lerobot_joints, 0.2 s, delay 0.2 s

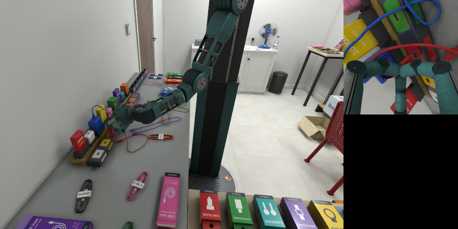R joints 40 21 55 -80 -72 -38, 365 -465 74, 14 -75 -64, 78 49 -40, 0, tips 0 -9 137, 5 3 136, -8 5 137. Torso joints 811. Base. Camera 958 8 580, -82 -23 -53, -28 96 1
{"j1.pos": 39.8, "j2.pos": 21.0, "j3.pos": 55.5, "j4.pos": -80.0, "j5.pos": -71.7, "j6.pos": -37.9, "grip.pos": 0, "thumb_x.pos": 0.0, "thumb_y.pos": -9.0, "thumb_z.pos": 137.3, "index_x.pos": 5.3, "index_y.pos": 3.1, "index_z.pos": 135.8, "middle_x.pos": -8.4, "middle_y.pos": 4.8, "middle_z.pos": 137.5, "t1.pos": 810.9, "forward.pos": 0.0, "left.pos": 0.0, "turn_left.pos": 0.0}

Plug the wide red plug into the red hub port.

{"j1.pos": 39.9, "j2.pos": 21.1, "j3.pos": 54.8, "j4.pos": -80.0, "j5.pos": -71.5, "j6.pos": -37.5, "grip.pos": 0, "thumb_x.pos": 0.0, "thumb_y.pos": 1.0, "thumb_z.pos": 130.2, "index_x.pos": -4.7, "index_y.pos": -3.0, "index_z.pos": 127.6, "middle_x.pos": 3.6, "middle_y.pos": -2.2, "middle_z.pos": 127.4, "t1.pos": 811.0, "forward.pos": 0.0, "left.pos": 0.0, "turn_left.pos": 0.0}
